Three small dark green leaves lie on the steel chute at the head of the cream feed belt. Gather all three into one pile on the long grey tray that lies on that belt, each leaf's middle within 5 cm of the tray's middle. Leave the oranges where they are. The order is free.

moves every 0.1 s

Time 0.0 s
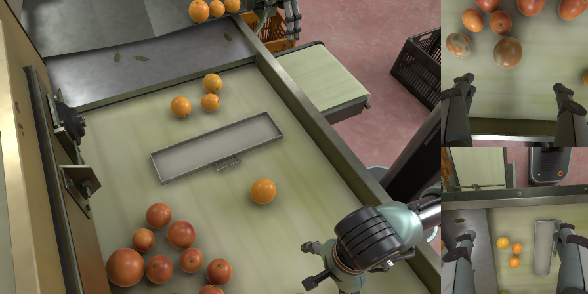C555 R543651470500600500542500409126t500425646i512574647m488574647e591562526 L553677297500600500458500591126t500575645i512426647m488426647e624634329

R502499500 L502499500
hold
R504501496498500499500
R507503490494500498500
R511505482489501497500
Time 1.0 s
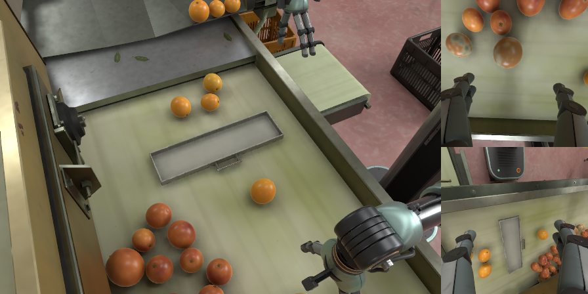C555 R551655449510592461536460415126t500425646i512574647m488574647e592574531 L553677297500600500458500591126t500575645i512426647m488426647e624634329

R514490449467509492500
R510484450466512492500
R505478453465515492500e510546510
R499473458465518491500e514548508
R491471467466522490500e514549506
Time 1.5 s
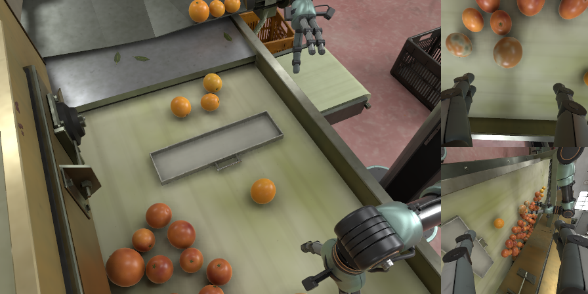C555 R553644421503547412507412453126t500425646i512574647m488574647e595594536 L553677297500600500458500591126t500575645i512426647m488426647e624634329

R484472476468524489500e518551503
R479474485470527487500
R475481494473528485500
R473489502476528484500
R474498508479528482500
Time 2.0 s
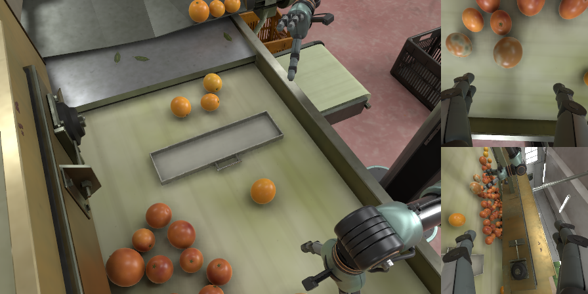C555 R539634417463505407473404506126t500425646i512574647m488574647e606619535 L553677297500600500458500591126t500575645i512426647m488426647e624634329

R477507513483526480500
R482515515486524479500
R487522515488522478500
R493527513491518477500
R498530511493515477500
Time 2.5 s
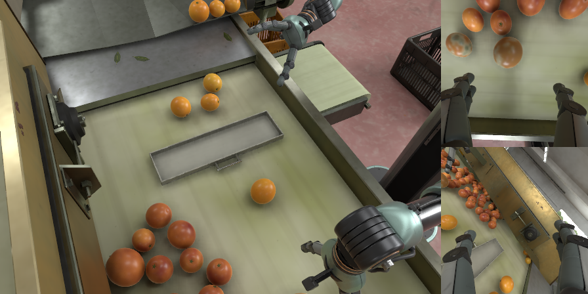C555 R530645424433508427447425540126t500425646i512574647m488574647e619638529 L553677297500600500458500591126t500575645i512426647m488426647e624634329

R503529508495512479500
R507527505496510481500
R509524502496507483500
R509520501497505486500
R509516500498504489500
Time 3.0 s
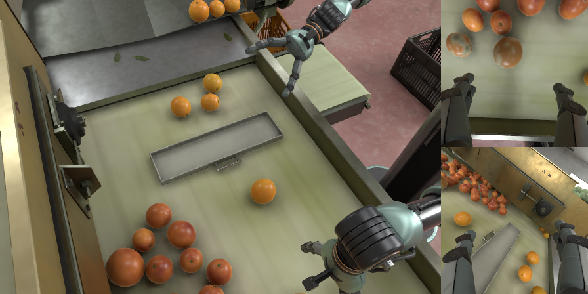C555 R533659426427524436435447554126t500425646i512574647m488574647e629648523 L553677297500600500458500591126t500575645i512426647m488426647e624634329

R508511499498502492500
R506506499499501495500
hold
R501499501500500499500
R501499501
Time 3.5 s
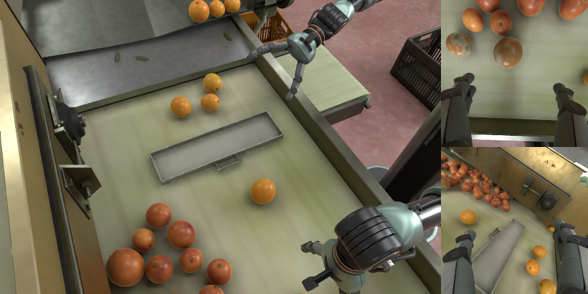C555 R535662425428528436432452556126t500425646i512574647m488574647e631650520 L553677297500600500458500591126t500575645i512426647m488426647e624634329

hold
R500500501
R489507506501505497500
R474517513502512494500
R466524517502516491500
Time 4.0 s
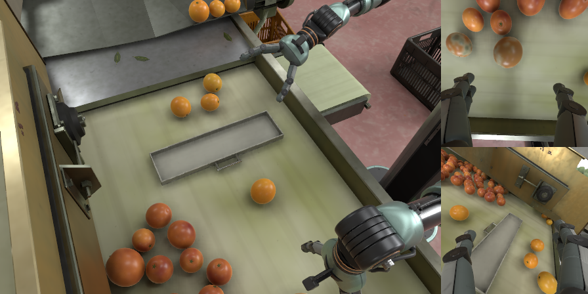C555 R527667429424533445436455562126t500425646i512574647m488574647e630653517 L553677297500600500458500591126t500575645i512426647m488426647e624634329

R467526516502516489500
R471526513501516488500
R474527510500516487500
R479526506500514487500
R483526502500513486500
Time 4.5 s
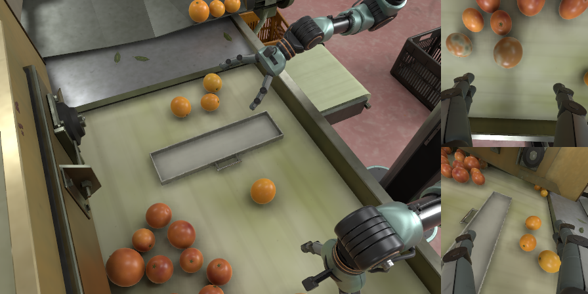C555 R513681435421551465445468577126t500425646i512574647m488574647e626663501 L553677297500600500458500591126t500575645i512426647m488426647e624634329

R486526497499512485500
R489525491499511484500
R493524486499510484500
R497522481498509483500
R501520476498508483500
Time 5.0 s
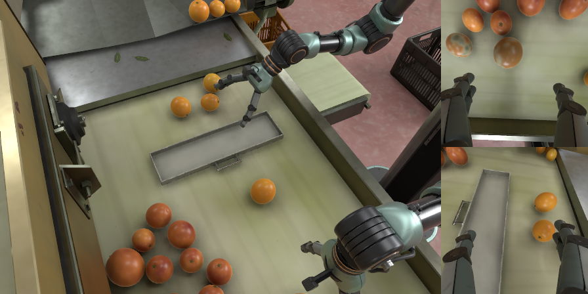C555 R509695429434572477453485587126t500425646i512574647m488574647e618669480 L553677296500600500458500591126t500575645i512426647m488426647e624634329

R504516471498507482500
R508513465498505482500
R510509461499504482500
R509505472499502487500
R505501487
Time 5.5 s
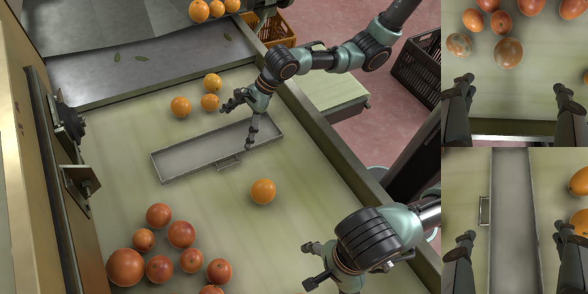C555 R513701413455587479458500591126t500425646i512574647m488574647e610667458 L553678296500600500458500591126t500575645i512426647m488426647e624634329

hold
R501498502500500500500
hold
hold
R500508499
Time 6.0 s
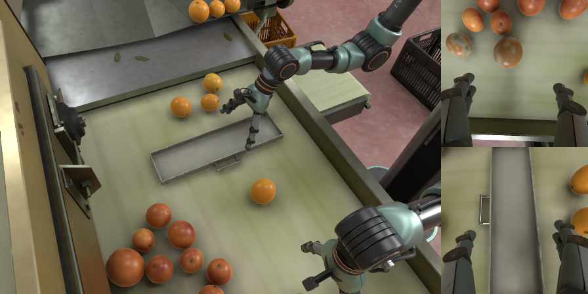C555 R513701413455587479458500591126t500425646i512574647m488574647e610667458 L553677296500600500458500591126t500575645i512426647m488426647e624634329

R500516499
R500519500
R501517501
R501514501
R501512501
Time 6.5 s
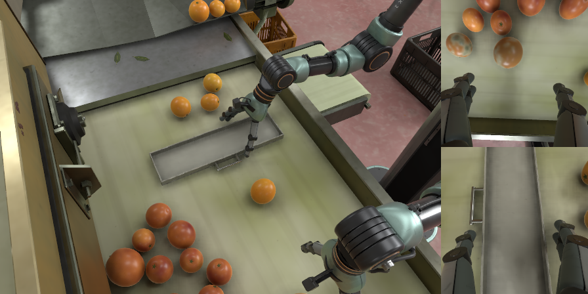C555 R512710413455587479458500591126t500425646i512574647m488574647e611668458 L553677296500600500458500591126t500575645i512426647m488426647e624634329

R501507500
L501499500
hold
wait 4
R502498501
hold
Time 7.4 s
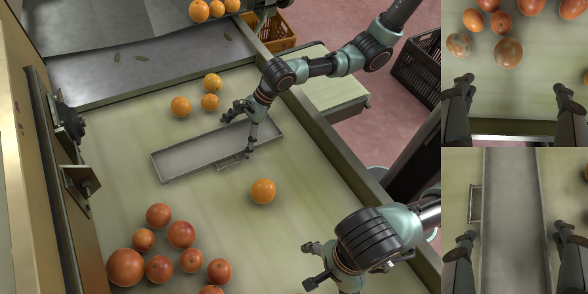C555 R513712413455587479458500591126t500425646i512574647m488574647e612668458 L553677296500600500458500591126t500575645i512426647m488426647e624634329

hold
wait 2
R500500500
R501501500
R501502500
R501502500
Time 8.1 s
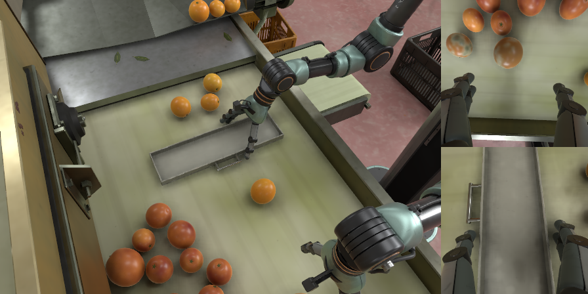C555 R513713413455587479458500591126t500425646i512574647m488574647e612668458 L553677296500600500458500591126t500575645i512426647m488426647e624634329

R501502500
R501501501
R501499500
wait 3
R501499501
hold
hold
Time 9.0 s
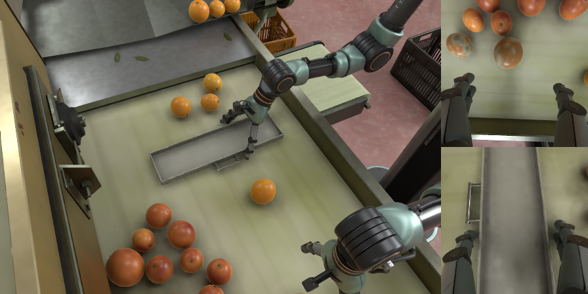C555 R513713413455587479458500591126t500425646i512574647m488574646e612668458 L553677296500600500458500591126t500575645i512426647m488426647e624634329

R501499501
Rt500501500i500499500m500498500
Rt500510500i500490500m500490500
R501499501t500512500i500488500m500488500
Rt500511499i500489499m500487500
Rt500508499i500490499m500487500
Rt500500502i500499501m500496502
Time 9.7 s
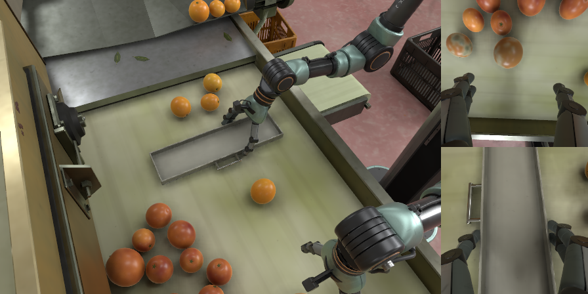C555 R513713413455587479458499591109t500437645i512561647m488564646e612668458 L553677296500600500458500591126t500575645i512426647m488426647e624634329

Rt500514504i500487503m500487503
Rt500530503i500476503m500477504
R501501500t500536501i500471502m500473503
Rt500535500i500468500m500470501
Rt500537497i500467499m500470500
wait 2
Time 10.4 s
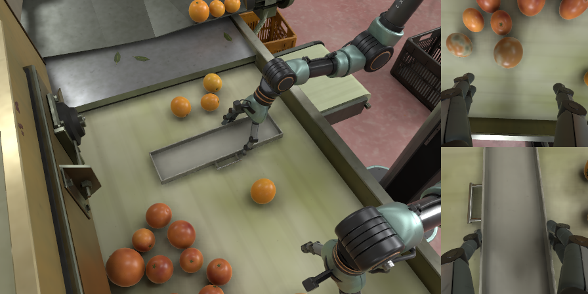C555 R513712413454587480458499591103t500440647i512560647m488560647e612668458 L553677296500600500458500591126t500575645i512426647m488426647e624634329

hold
R501498499e498496500 L501495501e499495500
R501490500e498489500 L501488501e499487500
R501481500e497481500 L501481501e499480499
R501476500e497477500 L502478500e499476499
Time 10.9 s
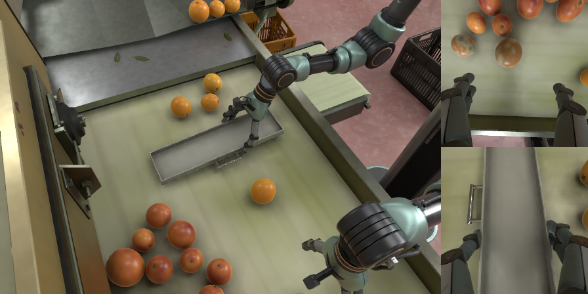C555 R513708413455587479458500591103t500439646i512560647m488560647e612664458 L552672296500600500458500591126t500575645i512426647m488426647e624630329

R501480500e498480500 L503481501e499479499
R501488501 L502490501
hold
hold
L501498500
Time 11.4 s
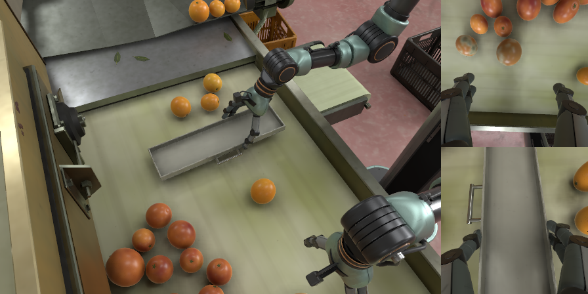C555 R513704413455587479458500591103t500439646i512560647m488560647e612659458 L553669296500600500458500591126t500575645i512426647m488426647e624625329

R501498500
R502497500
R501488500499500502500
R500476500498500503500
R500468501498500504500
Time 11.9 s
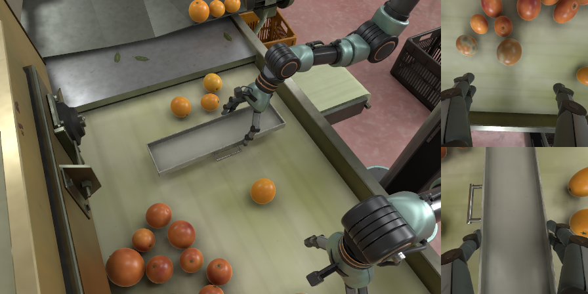C555 R513698413453585478458500591103t500439646i512560647m488560647e612659459 L553669296500600500458500591126t500575645i512426647m488426647e624626329

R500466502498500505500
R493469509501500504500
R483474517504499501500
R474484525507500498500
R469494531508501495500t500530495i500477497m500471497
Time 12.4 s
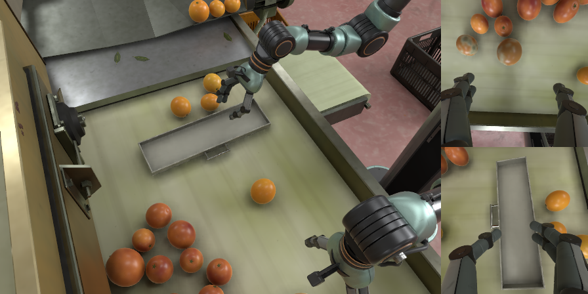C555 R505686421451586483458494590043t500473645i512531647m488535648e605657462 L553669296500600500458500591126t500575645i512426647m488426647e624625329

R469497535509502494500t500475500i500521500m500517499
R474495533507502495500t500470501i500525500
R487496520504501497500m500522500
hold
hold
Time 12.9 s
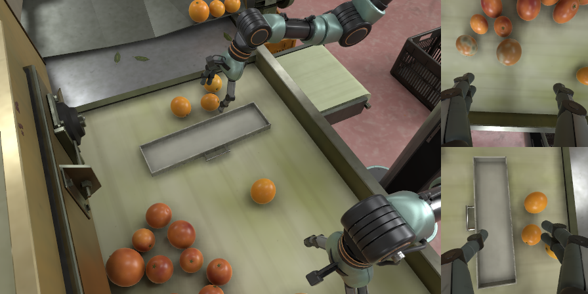C555 R496686431457590491459490590090t500446646i512553647m488553647e593651467 L553669296500600500458500591126t500575645i512426647m488426647e624626329

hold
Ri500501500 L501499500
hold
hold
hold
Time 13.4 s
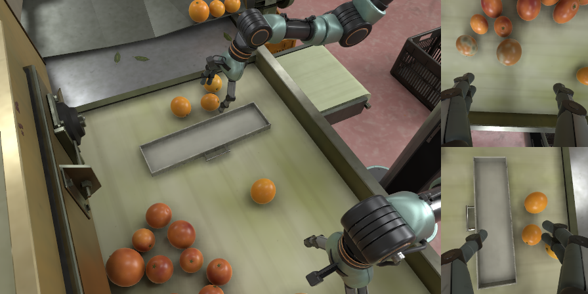C555 R496686431457590491459490590091t500445646i512554647m488554647e593651466 L553669296500600500458500591126t500575645i512426647m488426647e624625329

R501500482499500498500 L495483497499500503500
R500502464497500497500 L487468493497500505500
R501501452497500496500 L483459491497500507500
R503500452497500496500 L484460492497500507500
R505497454497499496500 L486459492497500507500
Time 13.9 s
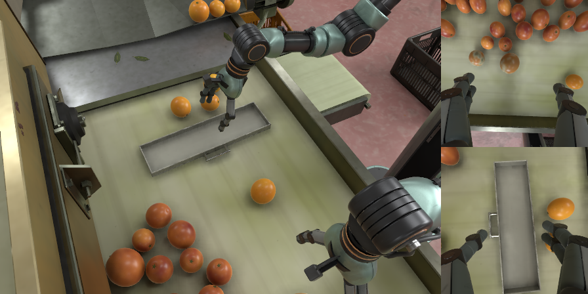C555 R496687412462592487458496591092t500445646i512554647m488554647e591648453 L545653293491599496458500591126t500575645i512426647m488426647e621619328

R506496455498498497500 L488460494497500507500
R508495455498497497500 L494473497
R509494458499497497500 L499489499499500502500
R506495474
L501500501
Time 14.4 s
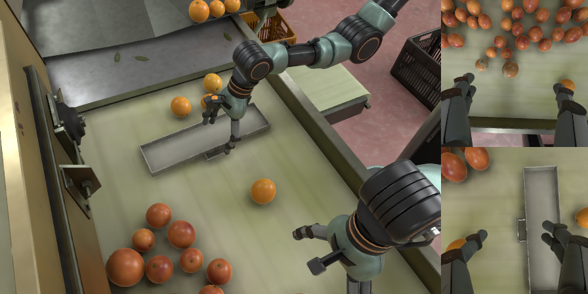C555 R499685393467593484455499589092t500445646i512554647m488554647e589642439 L542644291486599493458500591126t500575645i512426647m488426647e619614327

hold
hold
hold
hold
L502499500
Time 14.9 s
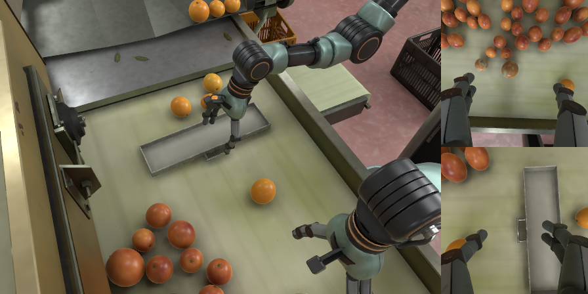C555 R499685393467593484455500589092t500445646i512554647m488554647e589642438 L542644291486599493458500591126t500575645i512426647m488426647e619614327

L503498501
hold
hold
L501499501
hold
R501501500 L501501500
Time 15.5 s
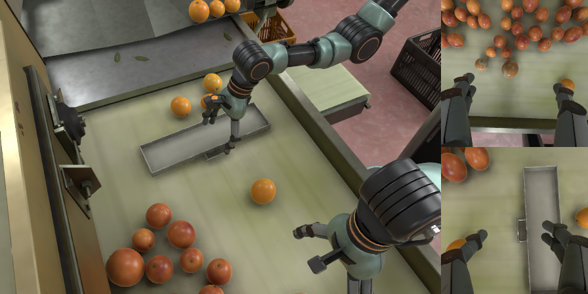C555 R499685393467593484455500589092t500445646i512554647m488554647e589642438 L543644291486599493458500591126t500575645i512426647m488426647e619615327

R501507500e498507500 L501506501e499505499
R501515500e498516500 L502515501e499514499
R502522501e499522500 L502523501e499521500
R501526500e499522500 L501527500e500522500
R501527500e499522500 L501527500e500522500
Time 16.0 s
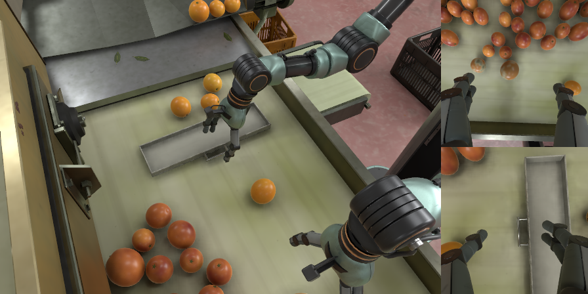C555 R499694393467593484455500589092t500445646i512554647m488554647e589650439 L542653291486599493458500591126t500575645i512426647m488426647e619623327

R501525501e499522500 L502524501e499521500
R501521501e498521500 L502521501e499520500
R501519501e498521500 L502519501e498519500
R501515500e498521499 L501515501e497517499
R501508500 L501508501
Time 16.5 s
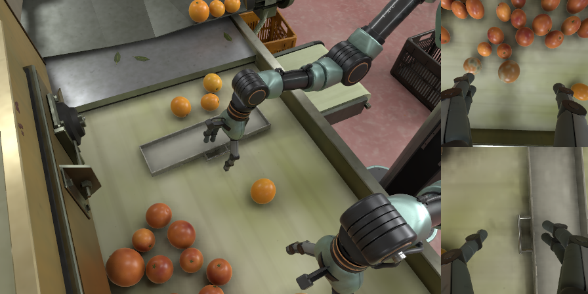C555 R499706393467593484455500589092t500445646i512554647m488554647e589662439 L543665291486599493458500591126t500575645i512426647m488426647e619635327

L501501501
hold
hold
hold
R501506501
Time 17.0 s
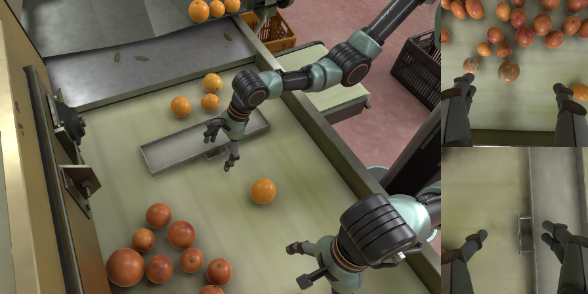C555 R499706393467593484455500589092t500445646i512554647m488554647e589663438 L543665292486599493458500591126t500575645i512426647m488426647e619636327

R501512501499500500500
R502514500
R503511497
R506506492
R508501487500500501500
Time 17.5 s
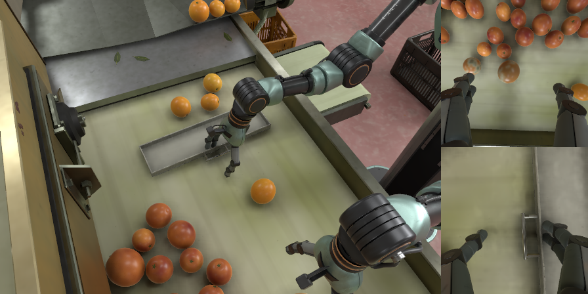C555 R500711391467593483455500589093t500445646i512555646m488555646e590664438 L543665292486599493458500591126t500575645i512426647m488426647e619636327

R510500484
R510500483
R510500483m500497500
R509498484t500495500i500502501m500501501
R507492489t500487500i500512501m500511501
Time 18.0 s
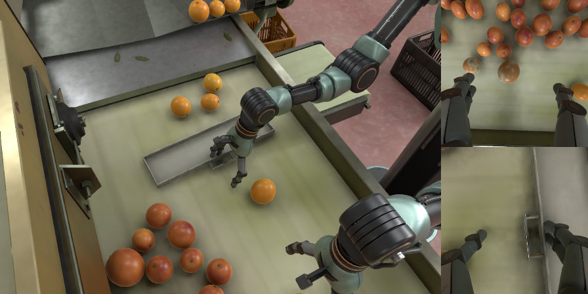C555 R504711383467593483455500589098t500443646i512557647m488558647e593663433 L543665292486599493458500591126t500575645i512426647m488426647e619636327

R503485498t500481500i500521499m500519500
R502483510i500517499m500517499
R502485521i500507499m500507499
R504491531
R504496537t500499500
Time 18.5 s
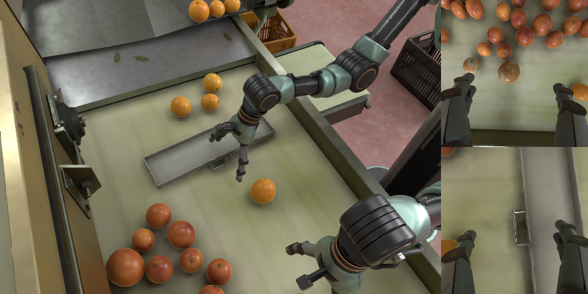C555 R506705391467593483455500589126t500425646i512575646m488574646e594666436 L543665291486599493458500591126t500575645i512426647m488426647e619636327

R505500540m500499500
R505500540
R505499539
R505499536
R504499523
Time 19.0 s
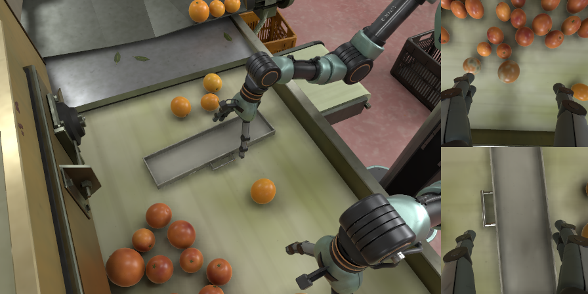C555 R508705410466593483455500589126t500425646i512574646m488574646e597673451 L543665292486599493458500591126t500575645i512426647m488426647e619636327

hold
hold
hold
hold
R498504503500498500500
